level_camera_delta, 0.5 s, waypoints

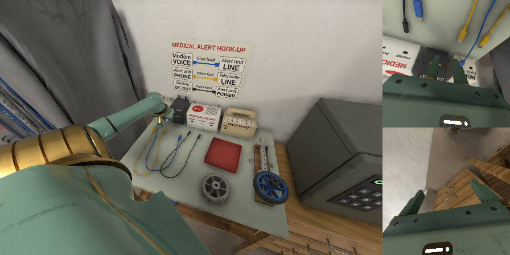R 451 636 -95, 0 100 0, -69 0 73, 110. L -137 508 616, 11 87 49, -97 0 23, 30. Base. Head 47 43. Camera 1411, 0 68 73, 100 0 0

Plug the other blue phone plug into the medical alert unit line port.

R500500500 L563551438500492499500 B500500500
